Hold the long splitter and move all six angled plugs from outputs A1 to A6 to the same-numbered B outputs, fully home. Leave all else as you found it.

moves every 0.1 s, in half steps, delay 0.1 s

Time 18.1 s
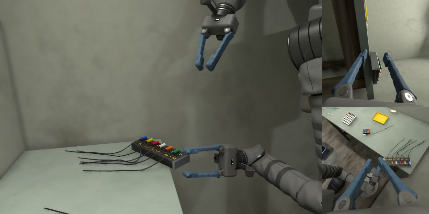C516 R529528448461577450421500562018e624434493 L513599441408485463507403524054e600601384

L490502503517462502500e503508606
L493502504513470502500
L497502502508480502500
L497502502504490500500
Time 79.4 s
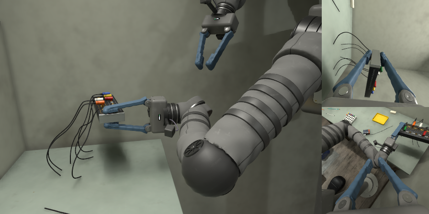C516 R529528448460577449421500562018e625434494 L460558432402495482505400498024e519559359

L593574521503490501500
L593572518503490501500
L593574518503490501500e589596539
L594572515503490501500e600592538
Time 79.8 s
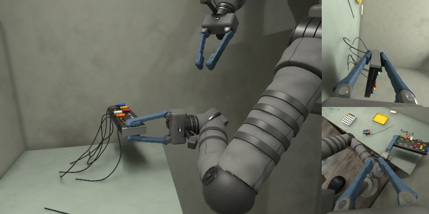C516 R529528448460577449421500562018e625434494 L474570435403495476506400498024e529575366

L594574515503490501500e608586535
L593574514503490501500e608576533
L590574513503492501500e606564532
L588574512503492501500e605556527
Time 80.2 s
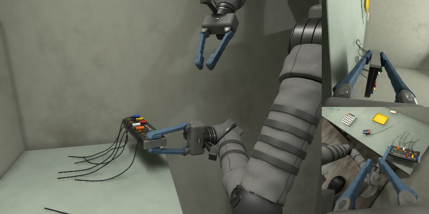C516 R529528448460577449421500562018e625434494 L488581437404495471506400498024e544588372

L579570510503492501500e597546525
L567562508e582534522
L552552507502494499500
L537540504
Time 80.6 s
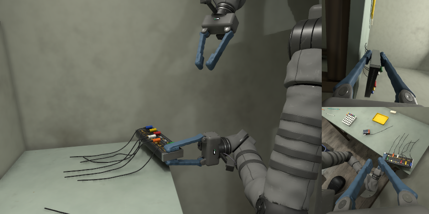C516 R529528448460577449421500562018e625434494 L500592439406495468506400498024e560596376

L523528503
L513516502503498501500
hold
hold
